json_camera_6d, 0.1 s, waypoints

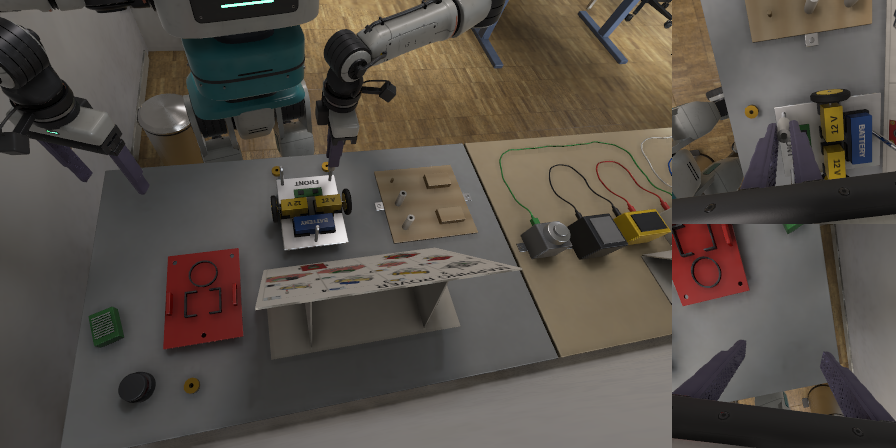R -420 -83 624, -10 47 88, -98 -21 0, 102. L -7 -154 766, -10 46 88, 18 88 -44, 16. Base. Camera 736, 10 -46 -88
{"right": {"position": [-0.420, -0.083, 0.624], "rotation": [-0.188, 0.859, -0.475, -0.977, -0.212, 0.003], "gripper": 0.102}, "left": {"position": [-0.007, -0.154, 0.766], "rotation": [0.979, -0.115, 0.170, 0.180, 0.881, -0.437], "gripper": 0.016}, "base": [0.000, 0.000, 0.000]}

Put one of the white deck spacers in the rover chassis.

{"right": {"position": [-0.419, -0.084, 0.624], "rotation": [-0.181, 0.860, -0.477, -0.978, -0.206, 0.000], "gripper": 0.102}, "left": {"position": [-0.012, -0.133, 0.804], "rotation": [0.978, -0.118, 0.171, 0.183, 0.878, -0.443], "gripper": 0.001}, "base": [0.000, 0.000, 0.001]}
